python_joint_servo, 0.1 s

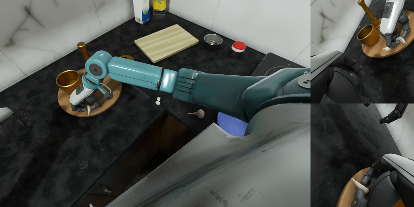R joints 51 14 -50 77 58 -66 -29, 524 -16 10, 0 -1 -100, 35 94 -1, 4, tips 18 33 106, 18 59 108, 7 44 69. L joints 43 40 -39 117 42 -79 24, 494 170 105, 0 0 -100, -90 44 0, 50, tips 15 -14 124, 21 -79 125, 4 -79 125. Torso joints 310. Base. Head -37 57. Camera 123 -42 532, 43 -32 -84, -60 -80 0
right.servo_j([0.893, 0.245, -0.876, 1.340, 1.010, -1.151, -0.512])
right.gripper.move(0.004)
right.move_thumb(0.018, 0.033, 0.106)
right.move_index(0.018, 0.059, 0.108)
right.move_middle(0.007, 0.044, 0.069)
left.servo_j([0.754, 0.699, -0.689, 2.039, 0.730, -1.382, 0.423])
left.gripper.move(0.050)
left.move_thumb(0.015, -0.014, 0.124)
left.move_index(0.021, -0.079, 0.125)
left.move_middle(0.004, -0.079, 0.125)
torso.move(0.310)
base.move(0.000, 0.000, 0.000)
head.move(-0.642, 1.000)

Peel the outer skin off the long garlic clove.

right.servo_j([0.892, 0.245, -0.877, 1.340, 1.009, -1.152, -0.512])
right.gripper.move(0.002)
right.move_thumb(0.017, 0.033, 0.106)
right.move_index(0.018, 0.056, 0.107)
left.move_index(0.021, -0.080, 0.125)
